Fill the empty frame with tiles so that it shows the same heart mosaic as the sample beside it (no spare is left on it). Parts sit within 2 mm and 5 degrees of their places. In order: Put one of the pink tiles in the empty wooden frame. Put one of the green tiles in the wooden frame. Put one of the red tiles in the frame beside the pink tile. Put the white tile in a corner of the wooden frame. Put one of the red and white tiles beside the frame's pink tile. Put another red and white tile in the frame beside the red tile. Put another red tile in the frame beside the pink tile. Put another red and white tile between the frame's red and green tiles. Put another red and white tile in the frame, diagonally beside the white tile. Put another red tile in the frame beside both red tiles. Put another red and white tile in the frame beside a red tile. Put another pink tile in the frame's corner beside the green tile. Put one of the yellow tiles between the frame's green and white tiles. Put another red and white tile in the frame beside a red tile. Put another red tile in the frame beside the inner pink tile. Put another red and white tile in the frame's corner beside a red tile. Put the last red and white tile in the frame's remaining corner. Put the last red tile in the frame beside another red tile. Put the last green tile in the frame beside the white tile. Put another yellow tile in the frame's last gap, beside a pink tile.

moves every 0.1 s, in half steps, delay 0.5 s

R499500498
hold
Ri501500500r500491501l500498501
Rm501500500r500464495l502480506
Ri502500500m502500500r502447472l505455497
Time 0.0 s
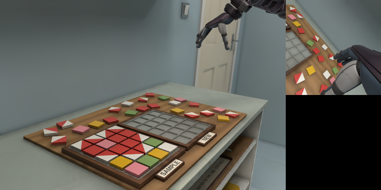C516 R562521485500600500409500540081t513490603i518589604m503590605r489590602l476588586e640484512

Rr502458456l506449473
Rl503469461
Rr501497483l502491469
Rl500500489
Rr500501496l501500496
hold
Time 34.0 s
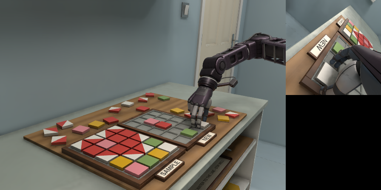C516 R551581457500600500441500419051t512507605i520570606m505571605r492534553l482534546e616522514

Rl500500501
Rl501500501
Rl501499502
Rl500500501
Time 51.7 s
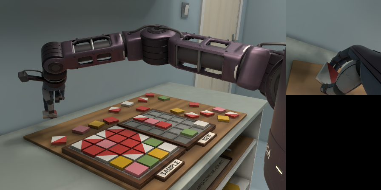C516 R433570439500600500461500592036t513512605i519560605m505560605r492533551l482533546e510516423

B506525452
B507530442
B508534435
Rr500501499 B509538429
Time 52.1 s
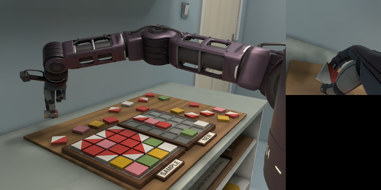C516 R435570442500600500464500593036t513512605i519560605m505560605r492533549l482534544e512516423

B510538427
B510537430
B509534436
B507530443
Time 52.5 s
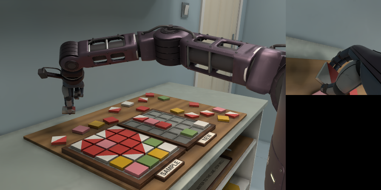C516 R449570453500600500480500598036t513512605i519560605m505560605r491534548l482535543e522516421

B505524453
B504517466
B502510481
hold
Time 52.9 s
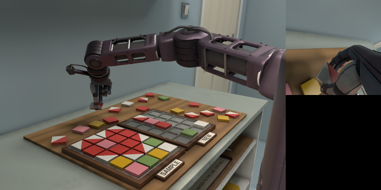C516 R469570463500600500501500600036t513512605i519560605m505560605r492535547l482535543e534516417

hold
hold
hold
hold
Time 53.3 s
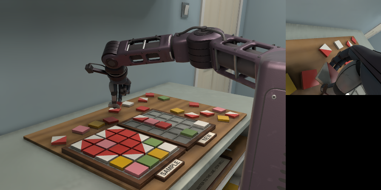C516 R481570467500600500512500599036t513512605i519560605m505560605r492535547l482535543e540516415

hold
hold
R509500492500488500500
R520502485500476500500
